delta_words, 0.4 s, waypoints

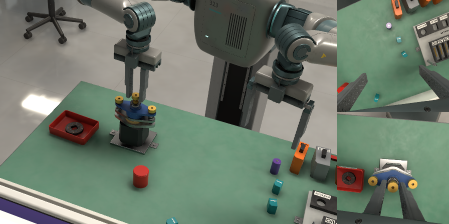R -30 873 1184, 0 100 0, 91 0 -42, 32. L 319 786 945, -1 100 0, 83 0 -56, 128. Camera 1051, 5 62 79, 100 -8 0

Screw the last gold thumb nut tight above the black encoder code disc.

R right 0 ccw 51 L right 0 tipaway 0
